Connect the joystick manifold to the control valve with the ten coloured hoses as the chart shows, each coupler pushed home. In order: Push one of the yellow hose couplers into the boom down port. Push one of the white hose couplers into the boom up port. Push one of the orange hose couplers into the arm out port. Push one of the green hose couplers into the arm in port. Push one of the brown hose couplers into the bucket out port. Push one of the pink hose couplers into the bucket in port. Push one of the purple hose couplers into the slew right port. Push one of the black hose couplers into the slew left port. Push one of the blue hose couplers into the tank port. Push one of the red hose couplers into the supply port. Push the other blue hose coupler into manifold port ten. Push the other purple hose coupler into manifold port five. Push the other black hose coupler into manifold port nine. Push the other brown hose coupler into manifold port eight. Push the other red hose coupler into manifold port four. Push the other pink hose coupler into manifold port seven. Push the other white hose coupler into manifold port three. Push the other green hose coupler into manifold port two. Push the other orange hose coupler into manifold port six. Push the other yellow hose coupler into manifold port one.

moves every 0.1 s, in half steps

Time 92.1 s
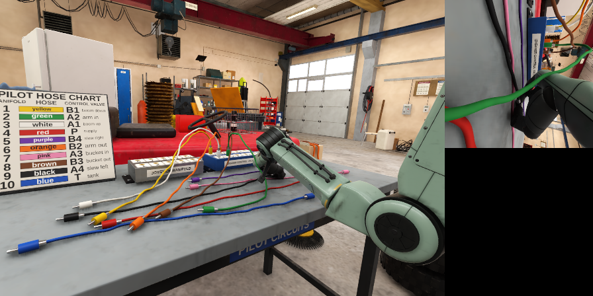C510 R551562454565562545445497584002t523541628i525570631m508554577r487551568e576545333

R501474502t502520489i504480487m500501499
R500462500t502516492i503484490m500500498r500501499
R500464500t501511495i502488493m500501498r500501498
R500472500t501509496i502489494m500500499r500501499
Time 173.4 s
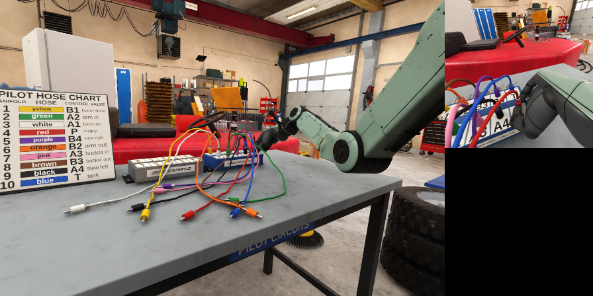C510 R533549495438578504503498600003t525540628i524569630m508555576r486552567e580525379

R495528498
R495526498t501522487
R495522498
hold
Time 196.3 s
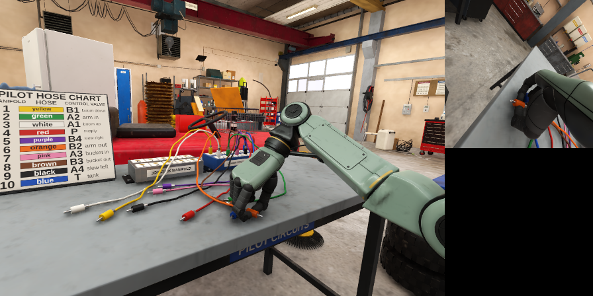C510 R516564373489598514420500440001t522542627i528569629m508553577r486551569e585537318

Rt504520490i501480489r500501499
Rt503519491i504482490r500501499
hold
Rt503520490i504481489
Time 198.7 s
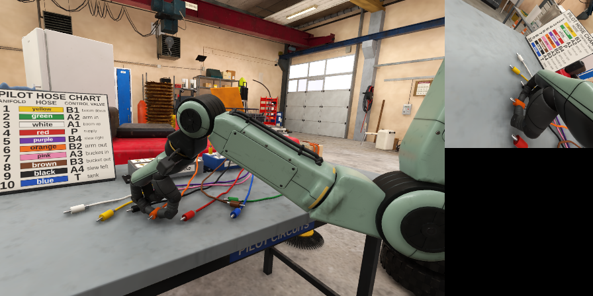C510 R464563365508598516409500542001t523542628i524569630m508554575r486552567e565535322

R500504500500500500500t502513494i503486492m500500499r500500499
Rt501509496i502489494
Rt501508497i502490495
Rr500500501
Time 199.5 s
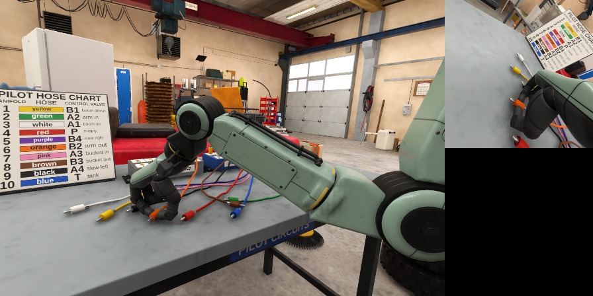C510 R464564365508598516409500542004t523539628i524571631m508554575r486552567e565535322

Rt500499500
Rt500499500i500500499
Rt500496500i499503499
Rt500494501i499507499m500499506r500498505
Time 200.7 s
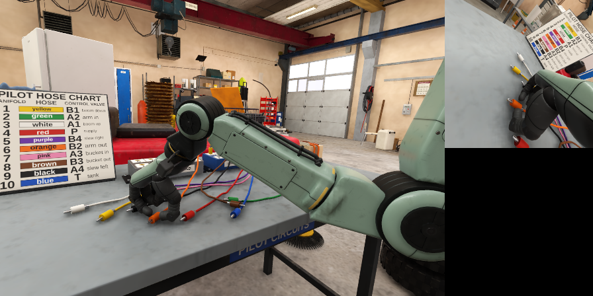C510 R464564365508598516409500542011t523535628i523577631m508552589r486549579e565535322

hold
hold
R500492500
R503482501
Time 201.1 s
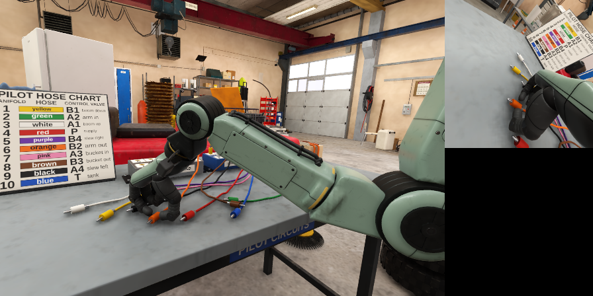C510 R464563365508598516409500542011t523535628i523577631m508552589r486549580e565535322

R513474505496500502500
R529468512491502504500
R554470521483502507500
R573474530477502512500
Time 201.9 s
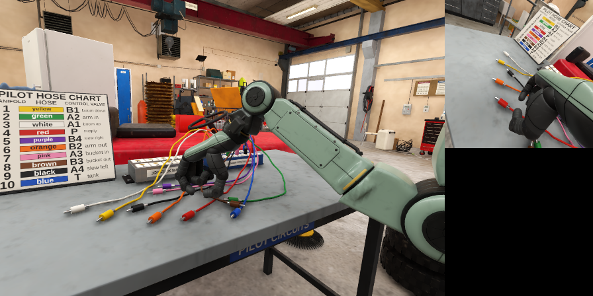C510 R488553374494599489410499544011t523535628i523577631m508552589r486549580e579537322

R578492530476504510500
R578494530476502510500
R578494530478502509500
R565496525479502507500
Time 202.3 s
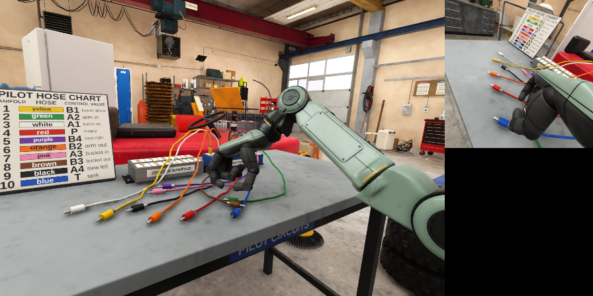C510 R505551380485595473411499546011t523535628i523577631m508552589r486549580e583537320

R546498517484500504500
R527500513492500501500
hold
hold
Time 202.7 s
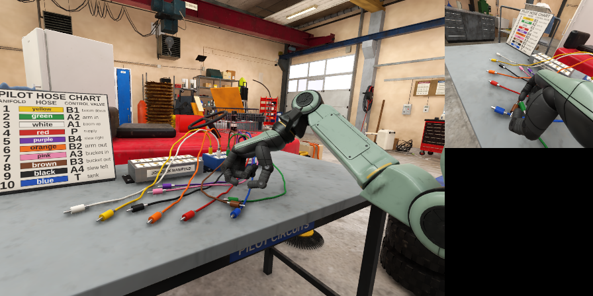C510 R512551382482592466412500547011t523535628i523577631m508552589r486549580e584537321

R500500500
R500500500500500500500
R498502496
R495510487
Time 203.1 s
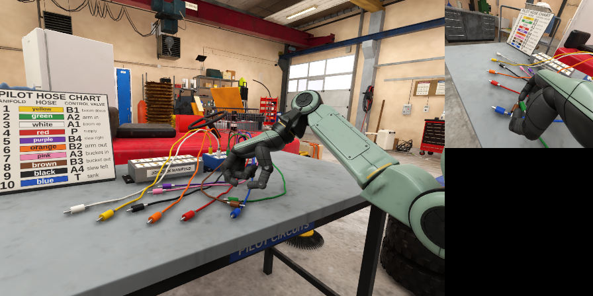C510 R512551381482592466412500547011t523535628i523577631m508552589r486549580e584537321

R489520474500498500500
R484532461
R484538461
R489538468500498500500
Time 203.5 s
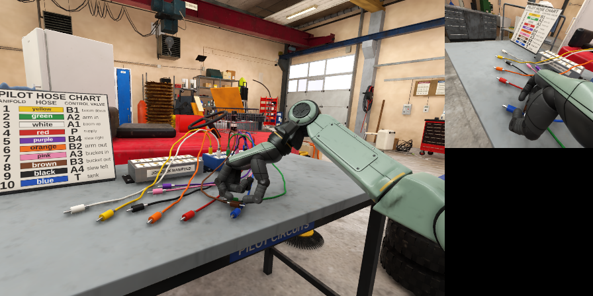C510 R509558374483592466411501546011t523535628i523577631m508552589r486549580e587538315

R491534480
R497530493
R500524500
R500516500
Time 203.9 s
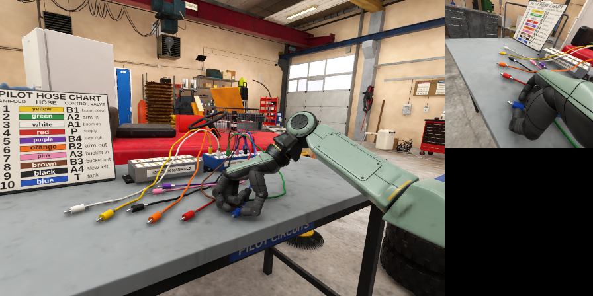C510 R508564372483592465411500545011t523535628i523577631m508552589r486549579e589537311

R500510500
R500506500
hold
Rm499501501r501500501
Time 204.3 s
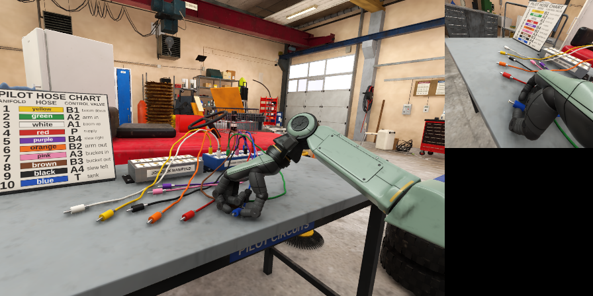C510 R508565372483592466411500545011t523534628i523577631m508552589r486549579e589537311

hold
Rt499501501i500498500
Rt499505500i500495500m500500501
R500502500r499500500
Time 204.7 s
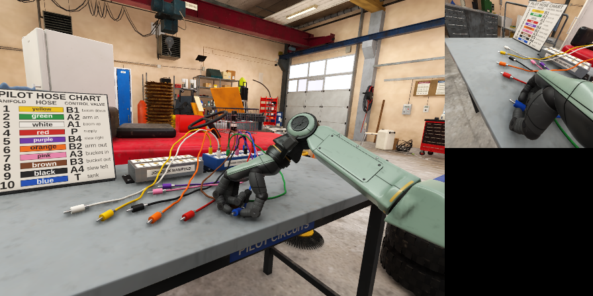C510 R508565372483592466411500545008t522537629i524575631m507553589r487549580e589537311

Rt500499500i501495500
Ri501495500
Ri501495500
Ri500495500
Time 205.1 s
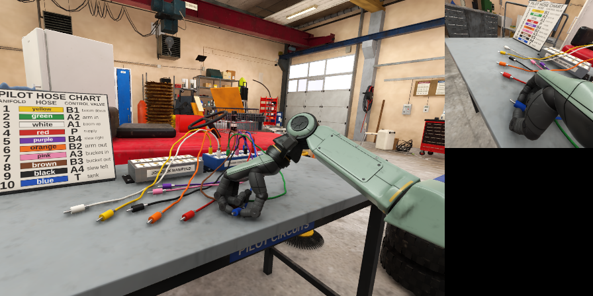C510 R508565372483592466411500545007t522535629i525569631m508552589r486549580e589537311

Ri500495500
Ri500499499
Rt501509497i502493495m500500499r500500498
Rt501517493i503486491m500500496r500500496
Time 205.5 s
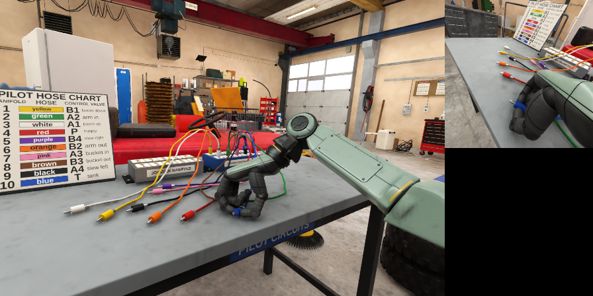C510 R508565372483592466411500545004t523536628i525566630m508552588r486549579e589537311

Rt502523489i504481487
Rm501500496r500500496
Rt503521490i504480487m501500496r500500497
Ri504480488r500500497
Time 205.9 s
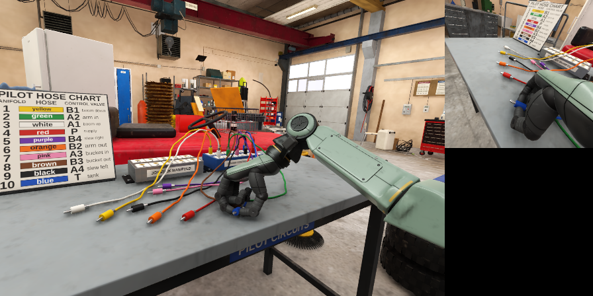C510 R508565372483592466411500545002t521539627i525566630m508553583r486549575e589537311

Rm500500496r500500497
Rm500500496r500501497
hold
Rm500500497r500501497
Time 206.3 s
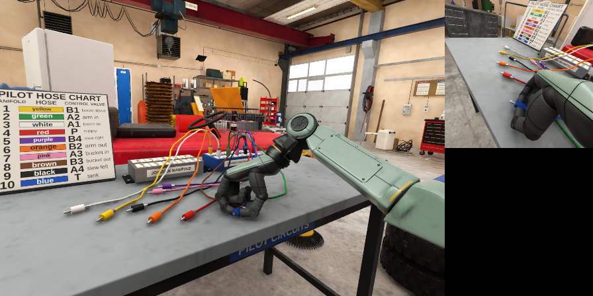C510 R508565372483592466411500545002t522539628i525566630m508553579r486550572e589537311

Rm500500497r500501497
hold
Rm500501498r500501498
hold
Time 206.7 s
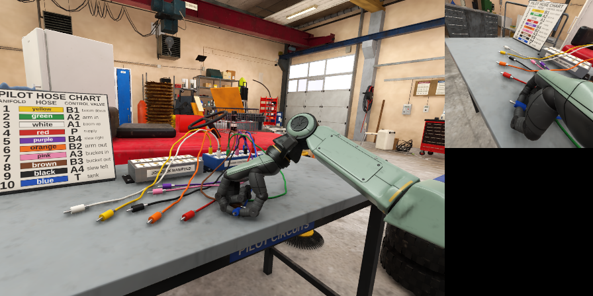C510 R508565372483592466411500545002t522539628i525566630m508554576r486551568e589537311

hold
hold
R502494499
R503484497
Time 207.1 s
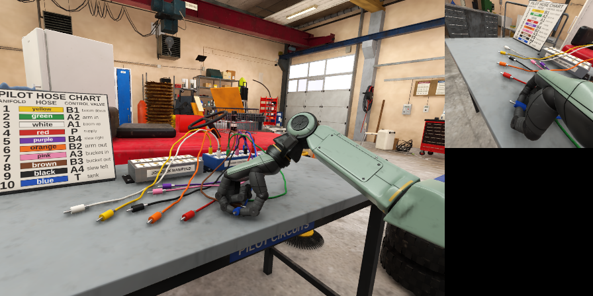C510 R508564372483592465411500545002t521539628i525566630m508554576r486551568e589537311

R507464495t504517492i504483489m500500499r500501499
R508444494t503513495i503486492m500501498r500501498
R503428503504500498500t503510496i502489494
R495422513507502495500t503512495i503487493
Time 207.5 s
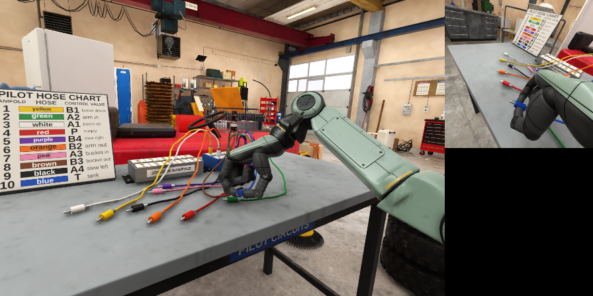C510 R509551372483593468411500546003t522538628i525567631m508555574r486552566e588538313

R474428535515502489500t503515494i503485491m500499501
R452440555526502485500t503517492i503482489r500500501
R435456573535502479500t503519491i499481487
R426466581538504477500t504521490i503479486
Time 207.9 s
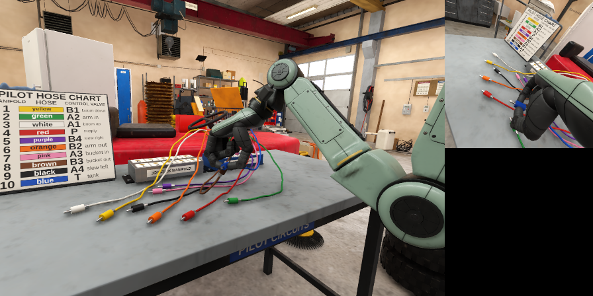C510 R498539386496599489412502548002t522539628i525566631m508554575r486552567e576536329

R423470585543504478500t504519491i504481487
R424474588545504477500t504521490i504479486
R425478590543504478500
R426484592543504478500
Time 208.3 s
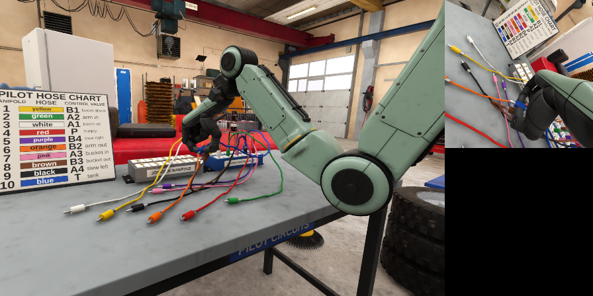C510 R482534407514597519414502552002t522539628i525566631m508554575r486552567e557530341

R429490593545504479500
R431492594545504479500
R435494593545504479500
R438498589543502480500
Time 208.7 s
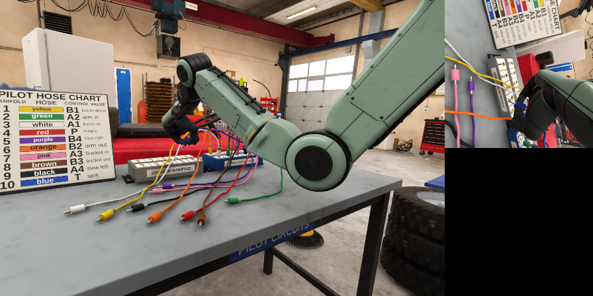C510 R468531429531582547417500555002t522539628i525566631m508554575r486552567e542522346

R444500584540502481500
R451500584538502482500
R461502584538500482500
R478506583536500483500
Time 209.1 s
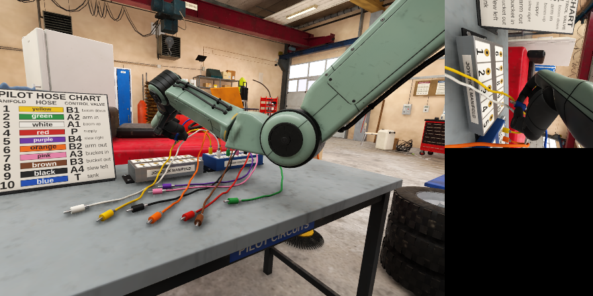C510 R458530449544561566418497557002t522539628i525566631m508554575r486552567e531514350

R494510585534502483500
R506520582532500484500
R517532575527500487500
R521542554518500490500t503522489i504478486
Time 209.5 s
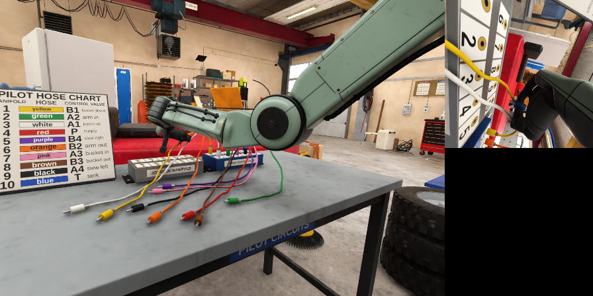C510 R460533466552540576419495558002t522539628i525566631m508554575r486552567e527507356

R517544534509498496500
R511536517
R508524510
R506514504t504521490
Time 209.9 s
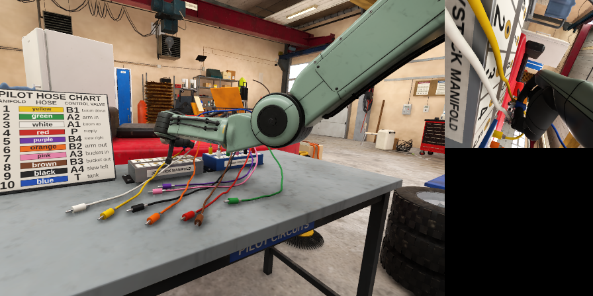C510 R462540470552537577418494558002t521539628i525566631m508554575r486552567e527506359

Rt504517493i503482489r500500499
R501502502t503513495i502486492m500501498
Rt503511496i502488493m500501499
hold
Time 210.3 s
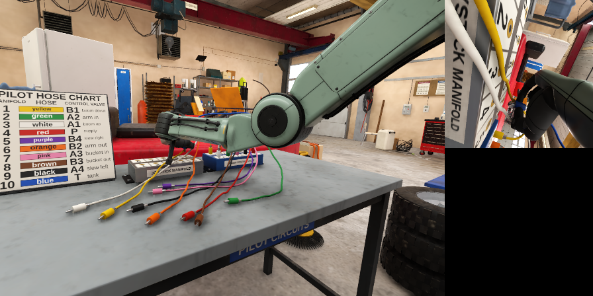C510 R462540470551538577418494557003t521539628i527566632m508555574r486552566e528507359

Rm500499501r500500501
hold
hold
hold
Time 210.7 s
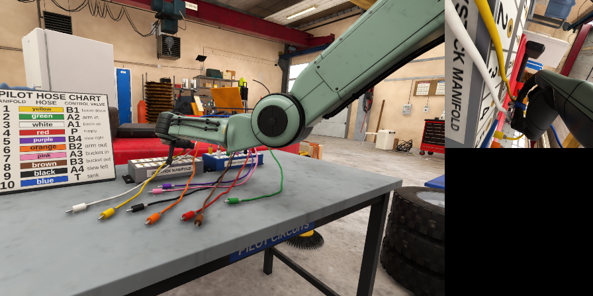C510 R462540470551538577418494557003t521538628i527566632m508554575r486552567e528507359

hold
hold
R501508497498500494500
R501516497495500489500
R499520498495500489500
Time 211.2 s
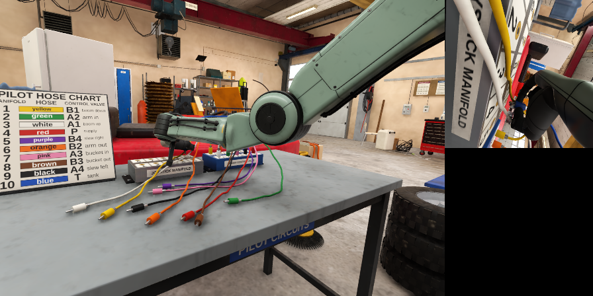C510 R463542470553536576418499557003t521538628i527566632m508554575r486552567e527506359

R499522498496500491500
R501518497496500495500
R501512497
R502512499t503513495i501485492m500500501
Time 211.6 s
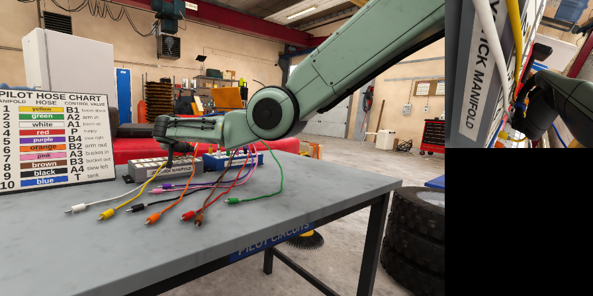C510 R462544469554536576418503558002t520539628i527566632m508554575r486552567e525503360

Rt504516494i501483490
Rt505518492i503481488
Rt505520491i504479487
Rt506522489i505478485
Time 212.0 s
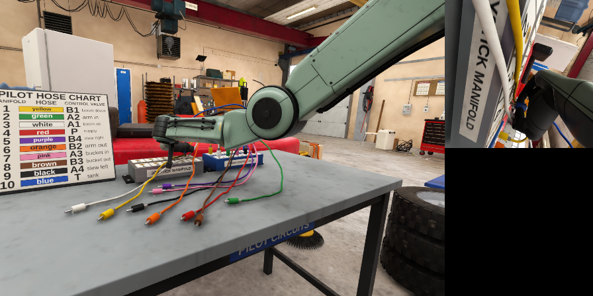C510 R462545469554536576418503557002t519539628i525566632m508554576r486552567e525503360

Rt506523489i505477484
R502502499
R502490499
R503488501
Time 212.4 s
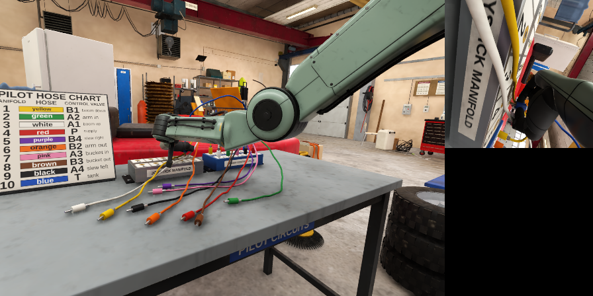C510 R462544469554537576418503557002t519539628i525566632m508554576r486552567e525504360

R502492504t505519491i504480487m500500499
R500500504t505515494i503484490m500501498r500500498
R499506503t504511496i502487493r500500499
R500510500m500501500
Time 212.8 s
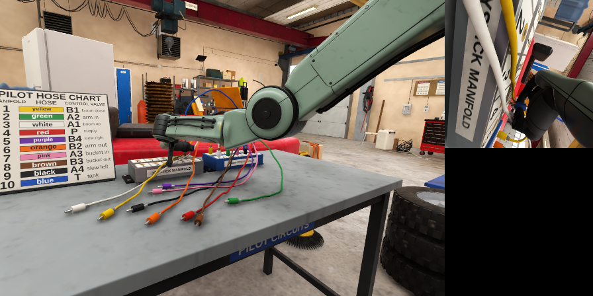C510 R462544470555536575418503558003t520538628i524566632m508555574r486552566e525503360

R500512500m500500501r500500501
R500508500
R502508499t504514494i503485491m500499501
Rt505516493i504483489
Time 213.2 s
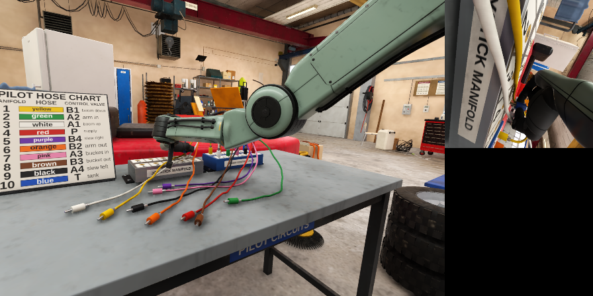C510 R462545470554536576418503558002t519539628i525566632m508554575r486552567e525503360

Rt505518492i504481488
Rt506521490i504479485
Rt506523489i505477484
hold
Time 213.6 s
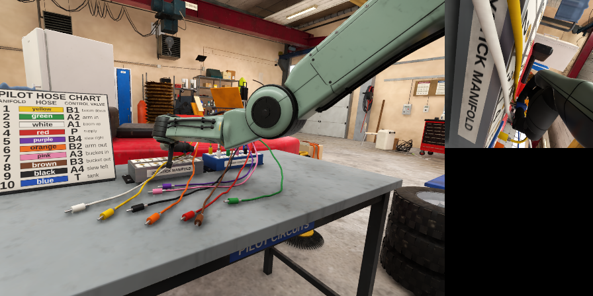C510 R462545470554536576418503558002t519539628i525566632m508554575r486552567e525503361

R502504499
R502494499
R501488497
R500488494t506520491i504479486
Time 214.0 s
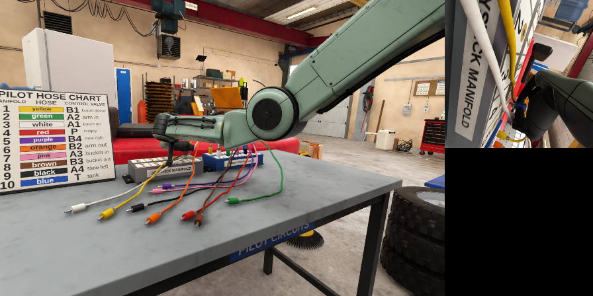C510 R462543469554537576418503557002t519539628i525566632m508554575r486552567e525504360

R499498492t505516493i503482489m500501499r500500499
R498506494t505512496i503486492m500501498
R499510498t504511496i502487493m500500499
R500510500r500500501
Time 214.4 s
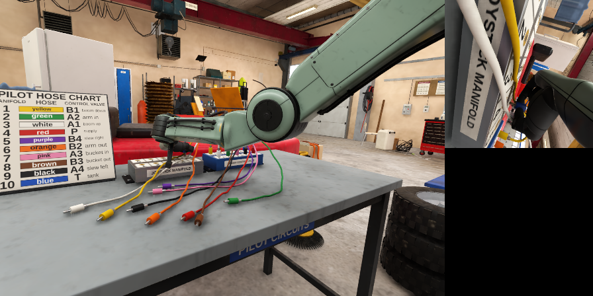C510 R462544468554536576418503557003t519538628i524566632m508555574r486552566e525504359

R500510500m500500501
Rt505514494i503485491m500500501
Rt505516493i503483489
Rt505518492i504481488
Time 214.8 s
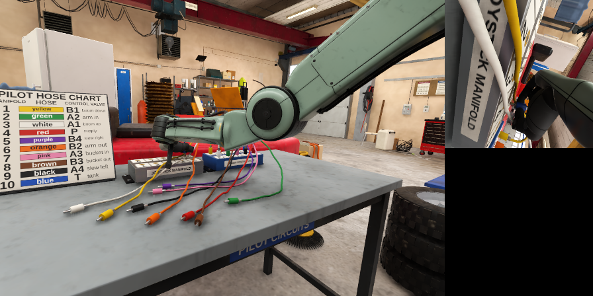C510 R462545468554536576418503557002t519539628i524566632m508554575r486552567e525504360

Rt506520490i505479486m500500501
Rt506523489i505477484
Rt506524488i505477483
R502506499
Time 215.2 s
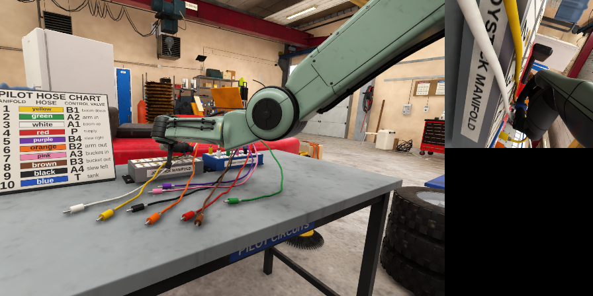C510 R462545468554537576418503557002t518540628i525566632m508554576r486552567e525504360

R502498499t507523489
R502488499
R501486502t507522489i505477484
R500492504t506518492i504481487m500500499r500500499
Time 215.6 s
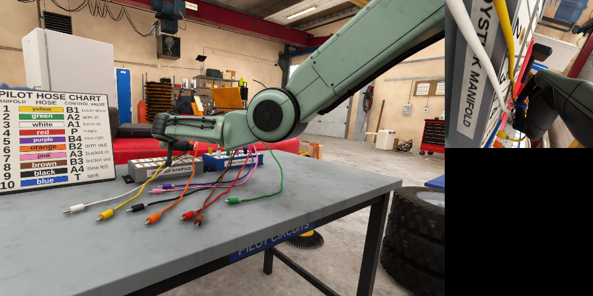C510 R462543468554536576418503557002t518539628i525566632m508554576r486552567e525504359

R500502504t506514495i503485491m500500498
R499510503t505511496i503487492
R501512502m500500499
R502512499m500500501r500500501
